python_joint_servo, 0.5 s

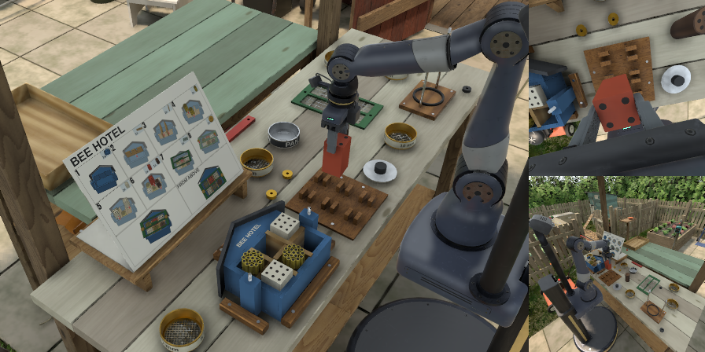R joints -15 10 98 0 71 9, 395 87 219, 0 -1 -100, 10 -99 1, 51. Torso joints 509. Base. Camera -117 1115 1139, 43 -60 -67, -81 -58 0
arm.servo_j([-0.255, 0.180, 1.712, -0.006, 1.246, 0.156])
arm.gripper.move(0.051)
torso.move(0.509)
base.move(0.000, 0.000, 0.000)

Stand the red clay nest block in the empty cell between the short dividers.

arm.servo_j([-0.542, 0.263, 1.499, 0.000, 1.378, 0.483])
arm.gripper.move(0.045)
